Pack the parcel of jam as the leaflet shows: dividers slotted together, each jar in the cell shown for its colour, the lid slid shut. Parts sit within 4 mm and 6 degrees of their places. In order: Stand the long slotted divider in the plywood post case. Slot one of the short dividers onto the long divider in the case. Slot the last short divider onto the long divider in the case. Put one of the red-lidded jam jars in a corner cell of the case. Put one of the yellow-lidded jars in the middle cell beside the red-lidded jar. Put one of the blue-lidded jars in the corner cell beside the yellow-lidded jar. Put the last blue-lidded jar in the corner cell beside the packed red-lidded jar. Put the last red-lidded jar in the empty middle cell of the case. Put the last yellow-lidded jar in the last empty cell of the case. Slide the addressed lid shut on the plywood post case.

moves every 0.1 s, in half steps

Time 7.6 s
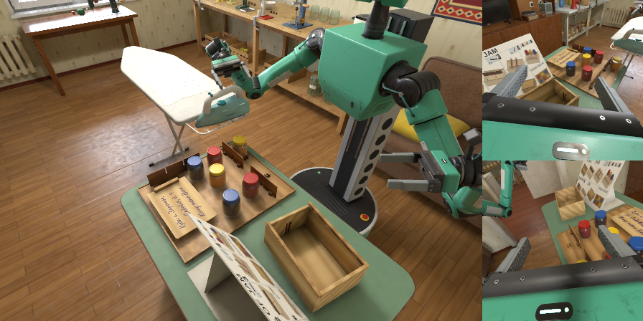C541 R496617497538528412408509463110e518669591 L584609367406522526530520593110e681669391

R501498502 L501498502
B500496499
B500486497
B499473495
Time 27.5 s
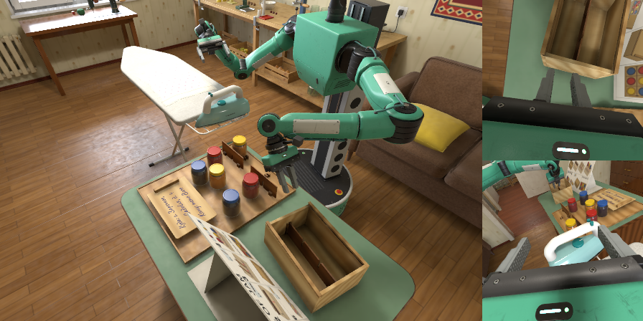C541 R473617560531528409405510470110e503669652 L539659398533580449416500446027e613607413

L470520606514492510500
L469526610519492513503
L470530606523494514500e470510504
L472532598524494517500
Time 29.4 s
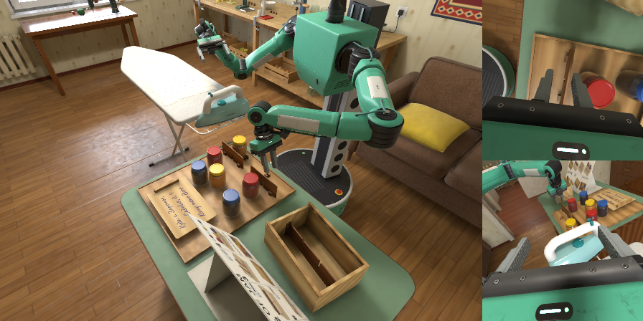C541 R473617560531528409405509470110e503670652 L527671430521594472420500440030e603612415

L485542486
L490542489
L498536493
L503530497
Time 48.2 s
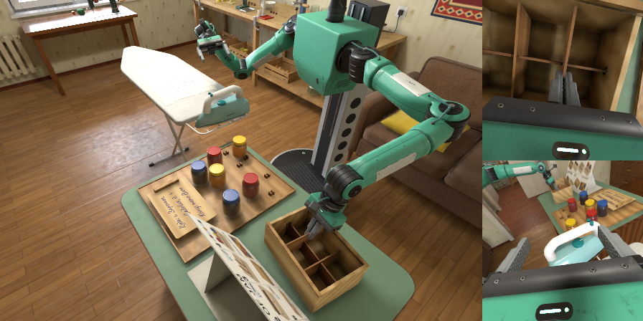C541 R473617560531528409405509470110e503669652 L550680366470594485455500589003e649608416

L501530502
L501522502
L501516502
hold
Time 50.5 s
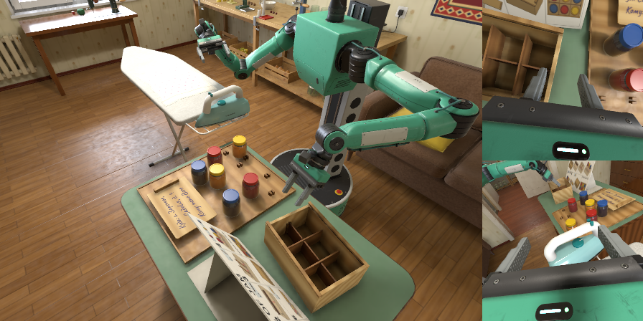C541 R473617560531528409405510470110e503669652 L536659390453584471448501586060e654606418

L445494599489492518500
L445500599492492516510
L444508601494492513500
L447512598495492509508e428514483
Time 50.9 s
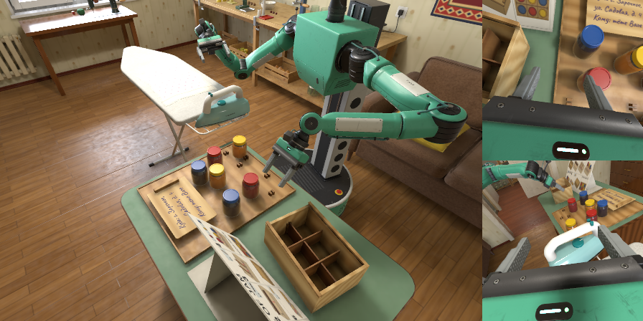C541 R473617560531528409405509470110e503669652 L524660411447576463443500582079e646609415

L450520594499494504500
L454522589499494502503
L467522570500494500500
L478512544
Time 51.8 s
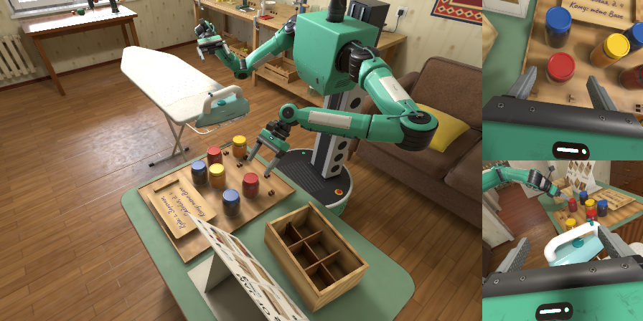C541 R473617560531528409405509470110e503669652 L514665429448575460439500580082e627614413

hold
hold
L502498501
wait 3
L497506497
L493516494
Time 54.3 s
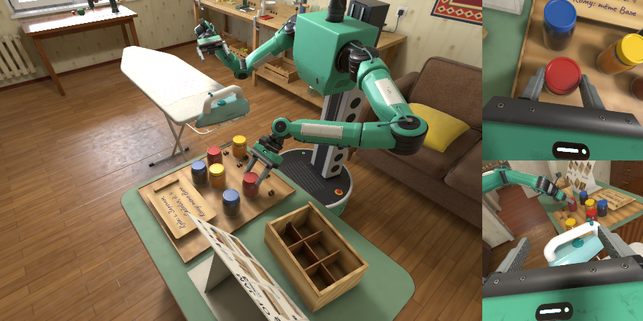C541 R473617560531528409405510470110e503669652 L509676424448576460439500579055e623618413

L503432495e509474496
L510414484499498502500
L524418457499490502500
L535436431498486499500
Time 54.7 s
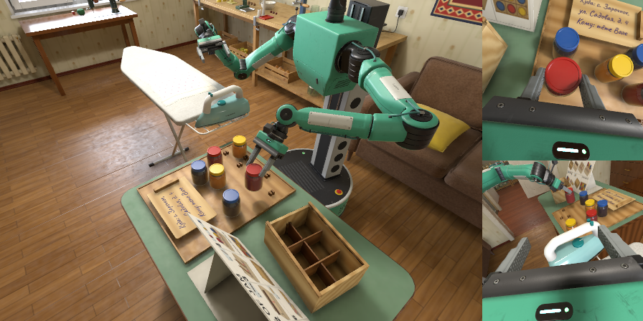C541 R473617560531528409405509470110e503669652 L512660417450576458435500576055e627612413

L542452412498484499500
L544460404499482502500
L546466405499482502500
L548464403498480501500
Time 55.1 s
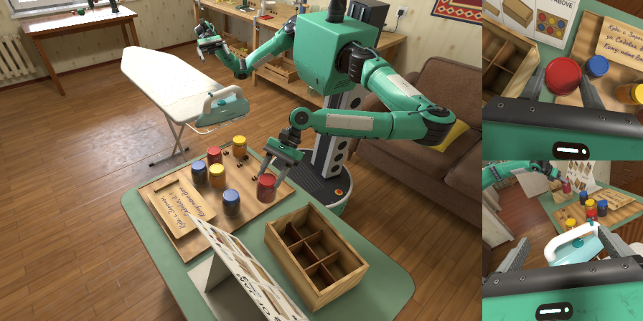C541 R473617560531528409405509470110e503669652 L521652396456576452426500567055e637609414

L548466405498480499500
L546470405500482500500
L548474403499482502500
L548480403498480501500
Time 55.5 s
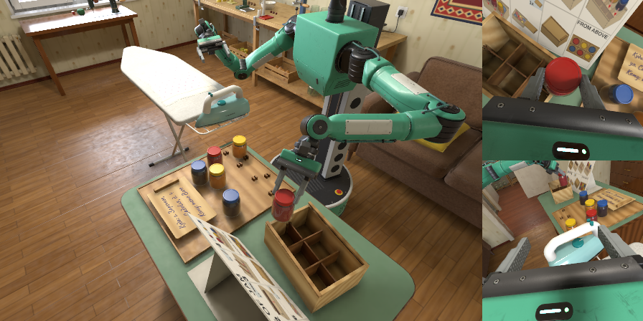C541 R473617560531528409405510470110e503669652 L531647374463576446417499556055e644608415

L548484403498480499500
L549488401498480499500e502494499
L548492403498480499500e499494498
L550496404498480499500e495498497
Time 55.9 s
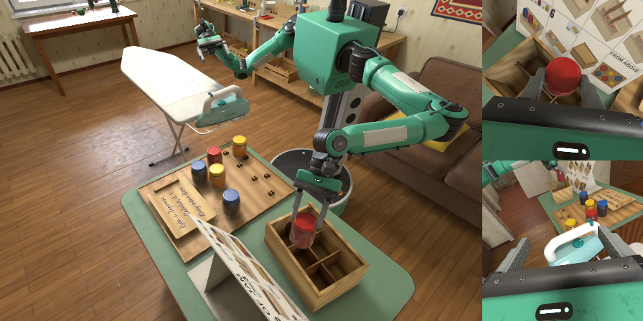C541 R473617560531528409405509470110e503669652 L542646352472576441410500543055e646607415

L547500407499482502500e488502497
L543504414499482502500e485502496
L533502436498486499500
L523500461498492499500
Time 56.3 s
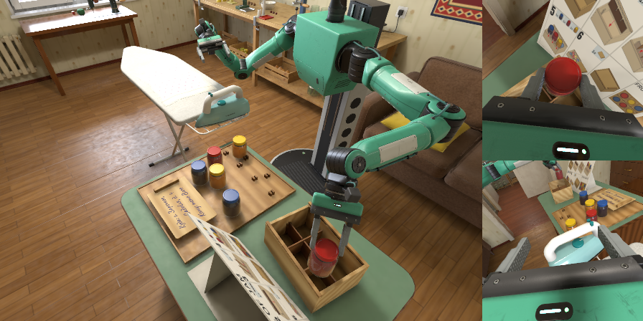C541 R473617560531528409405509470110e503669652 L550648335479576438405500532055e643607415

L510496484
hold
hold
hold
hold
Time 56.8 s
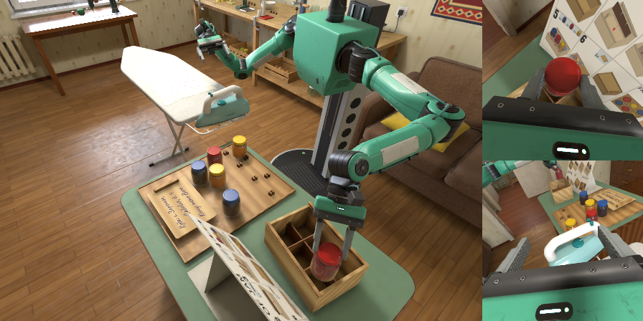C541 R473617560531528409405509470110e503669652 L551648333480575438405500531055e643607415

hold
L500494506
hold
L501492504
hold
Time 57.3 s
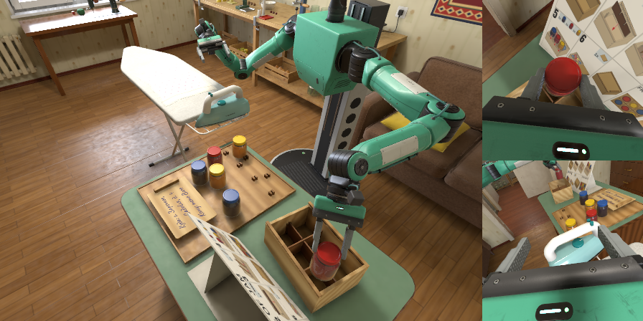C541 R473617560531528409405510470110e503669652 L551648334480576438405500531055e643607415

hold
hold
L501506502
L502518501
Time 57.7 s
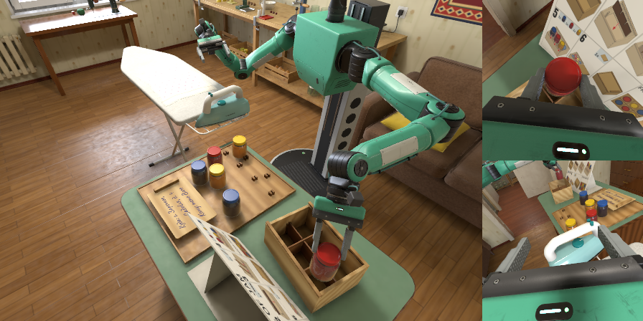C541 R473617560531528409405509470110e503669652 L551649333480576438405500531055e643607415

L502532501
L501544502
L501550504
L501548504
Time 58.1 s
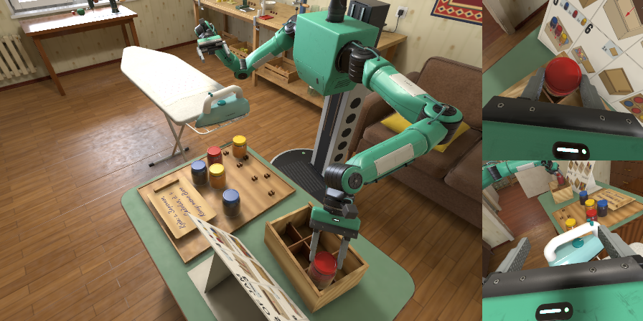C541 R473617560531528409405510470110e503669652 L551658333480575438405500532055e643609415

L501548504
L503548503
L503544503
L503540503
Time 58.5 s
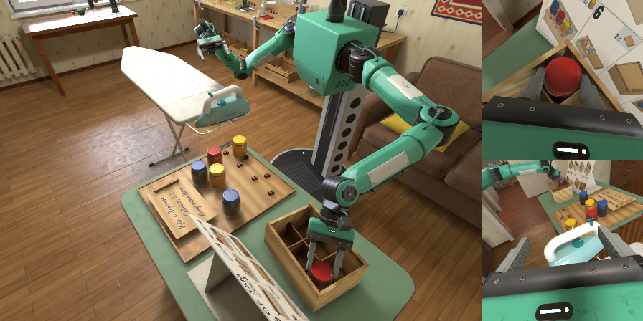C541 R473617560531528409405509470110e503669652 L551671333479575438405500531055e641611414

L501530504
L501520504
L501514504
L501510502
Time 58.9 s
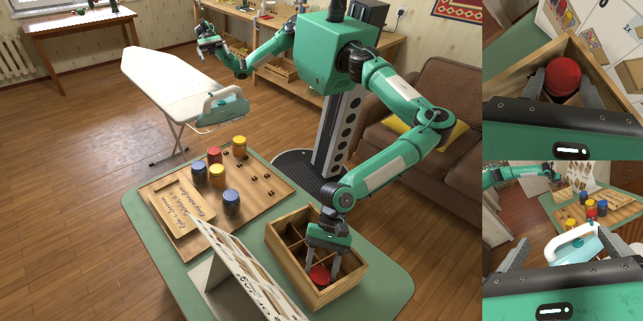C541 R473617560531528409405509470110e503669652 L551677333479575438405500531055e640612414

L501504502
hold
hold
hold
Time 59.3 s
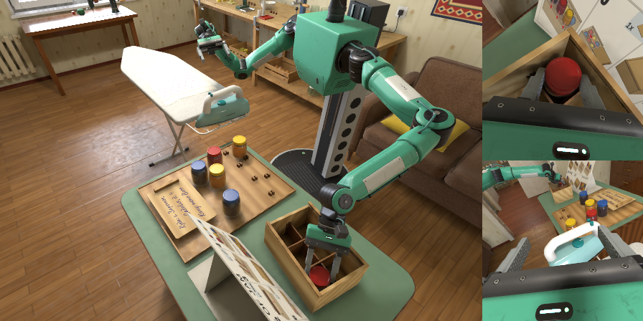C541 R473617560531528409405510470110e503669652 L551678333480575438405500531055e640612414

L501496502500498500510
L501496502500498500506
L501498504
hold
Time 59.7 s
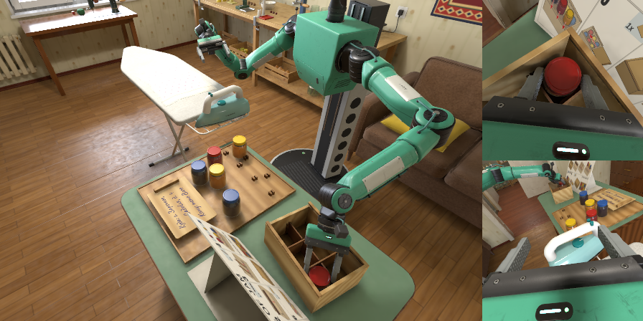C541 R473617560531528409405509470110e503669652 L551678333480575438405500531061e639612414

hold
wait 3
L502498501
hold
L501496502
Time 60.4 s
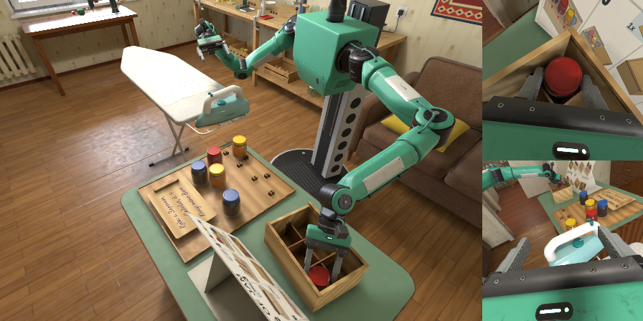C541 R473617560531528409405509470110e503669652 L551678333480576438405500531061e639612414

hold
hold
L501480502
L501460504
L497438512500502500500
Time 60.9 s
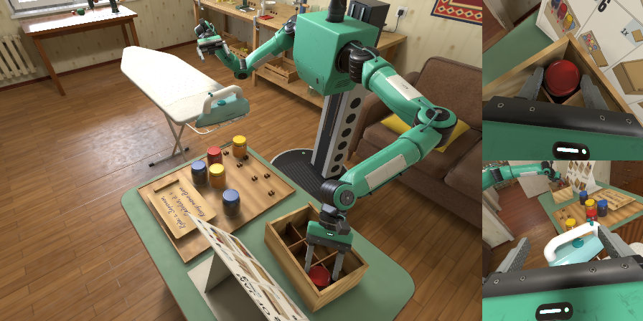C541 R473617560531528409405510470110e503669652 L551673334480576438405500531061e640612414

L488424522499506502503
L472440544500510500500
L457462567500514500500
L446480587498518499500
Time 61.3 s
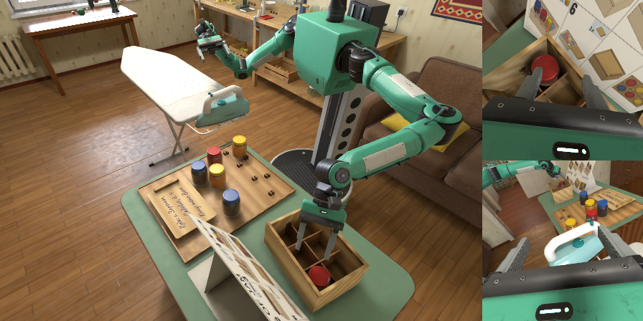C541 R473617560531528409405509470110e503669652 L545662342475575439407500537064e643610415

L442486594498518499504e493494496
L439490598500520500500
L439488596499520502500
L441492596500520500500
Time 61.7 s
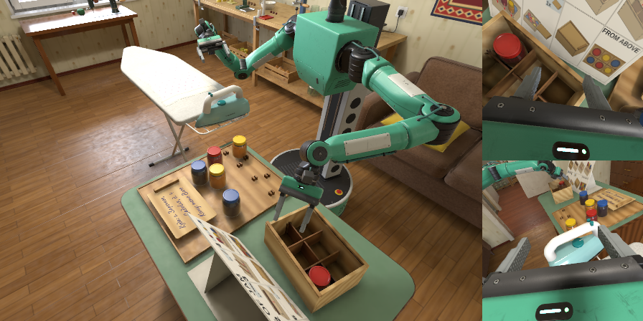C541 R473617560531528409405510470110e503669652 L532660363467575443414500550068e641609414

L439492598500520500504
L439494596502520501500
L441496596502520501500
L441498598500520500500
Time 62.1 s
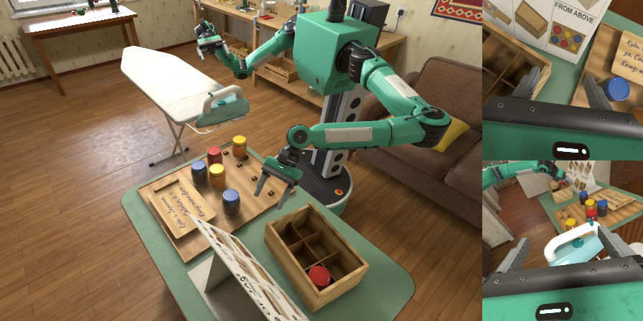C541 R473617560531528409405509470110e503669652 L517659386458575449423500564072e635611413

L441498598499520502504e452502495
L441500596499520502500
L441502598500520500500
L441506598500520500500
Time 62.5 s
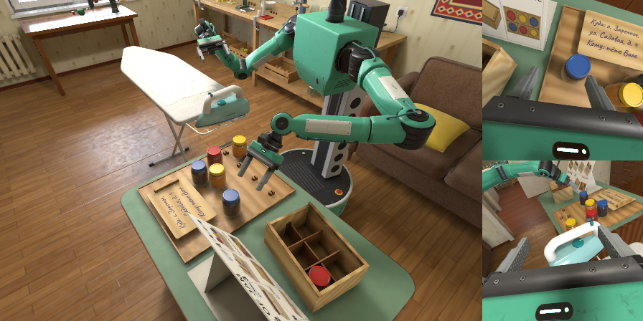C541 R473617560531528409405509470110e503669652 L504660407450575456434500575076e624612413

L441508596500520500504
L441510596500520500500
L441510596499520502500e432508507
L444512595499520502500
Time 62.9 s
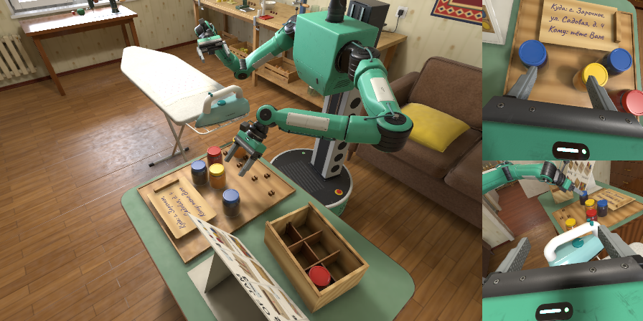C541 R473617560531528409405510470110e503669652 L491663427444574464446500584080e610615414

L449512590500518500500
L461512568500514500500
L474506543499510502500
L490502520
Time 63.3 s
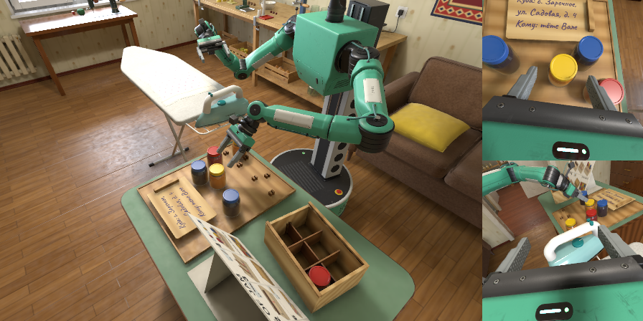C541 R473617560531528409405510470110e503669652 L483665440440574469454500589080e600617416

L500498506
hold
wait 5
L502500501
hold
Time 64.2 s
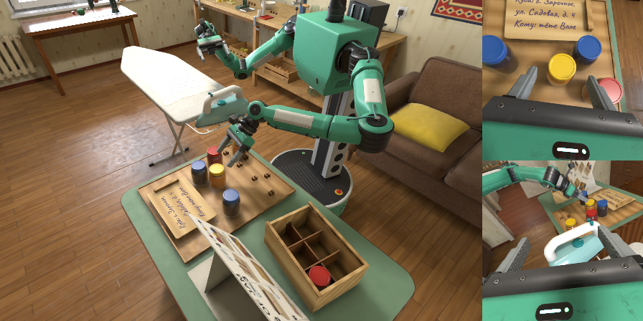C541 R473617560531528409405509470110e503669652 L483665440440574469454500589080e599618416

hold
hold
L496506499
L489516495
L481526493
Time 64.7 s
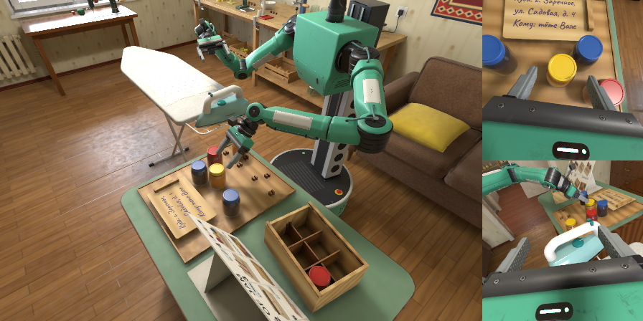C541 R473617560531528409405509470110e503669652 L482667440440574469454500589080e598619416

L478532490
L480532490500500500500
L486528492
L489520495
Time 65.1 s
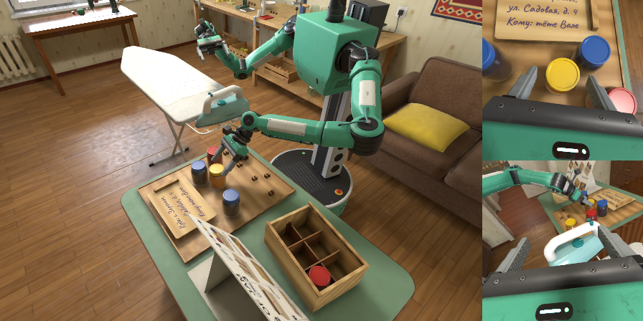C541 R473617560531528409405510470110e503669652 L477675437441574469454500589080e595622418

L490514497e486502505
L494508498
hold
hold
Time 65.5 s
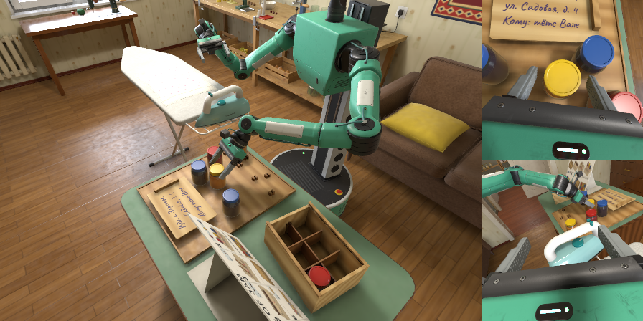C541 R473617560531528409405509470110e503669652 L476677437441574469454500589080e594622418

L502496501500500500464
hold
L502498501
hold
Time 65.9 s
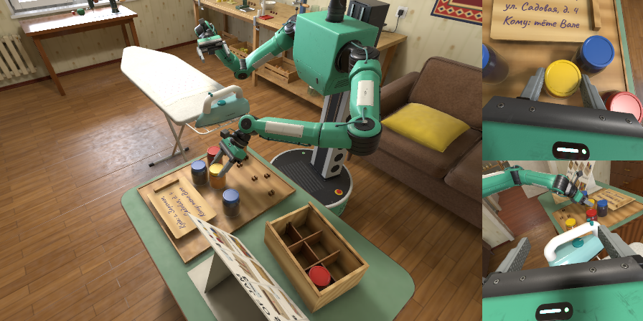C541 R473617560531528409405509470110e503669652 L476677436441574469454500589056e594622418

hold
hold
L501482502
L502460501
L505430495
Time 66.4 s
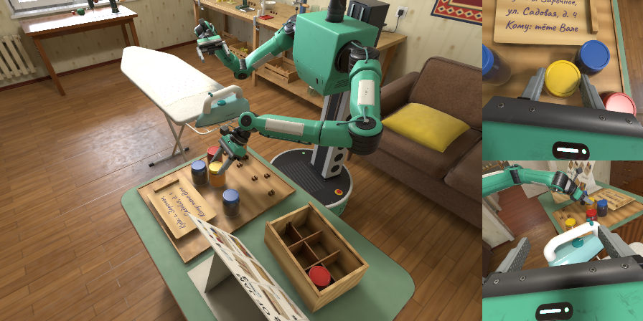C541 R473617560531528409405510470110e503669652 L476672436441575469454500589055e594621418

L516410486
L532412465499496502500
L549426441499494502500e552468485
L557442426500494500500e564468484
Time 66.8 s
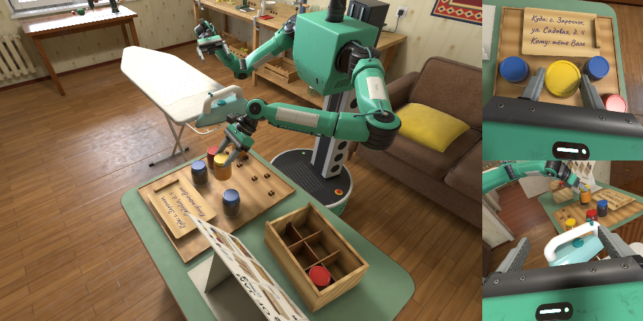C541 R473617560531528409405510470110e503669652 L482657429441574468452500588055e602614415

L563448419500492500500
L563450418500492500500
L562452421498494501500
L565454420498494501500
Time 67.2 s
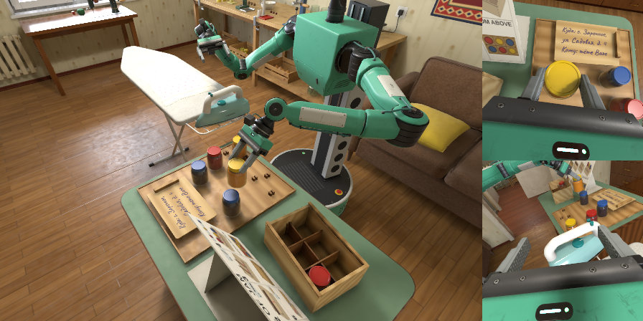C541 R473617560531528409405510470110e503669652 L497646408443574465447500585055e618609413

L565456420500492500500
L565462418500492500500
L566470414499492502500
L568480415498492501500
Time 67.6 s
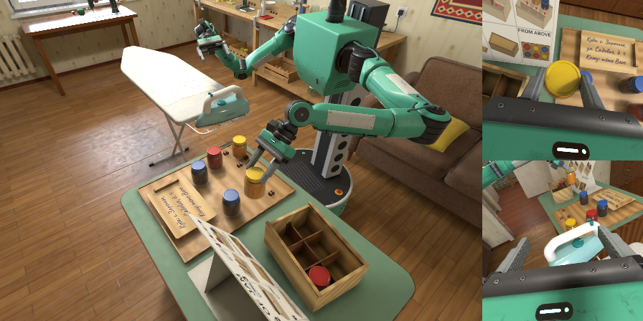C541 R473617560531528409405510470110e503670652 L511639390445574462442499582055e633608413

L571486413498492499500
L568494415500492500500
L569502413500492500500
L568512415498492499500
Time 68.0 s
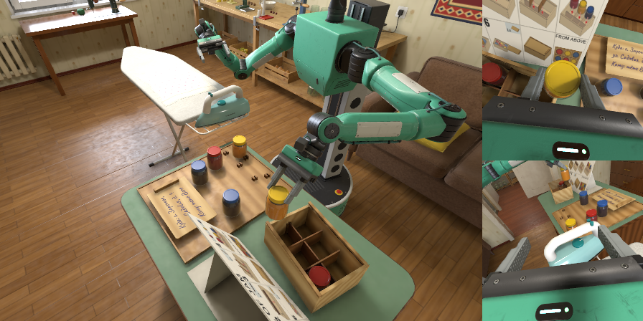C541 R473617560531528409405509470110e503669652 L526640370448575459438500578055e644607415

L567518419498492499500
L566522422499492502500
L563526426499492502500
L545520446
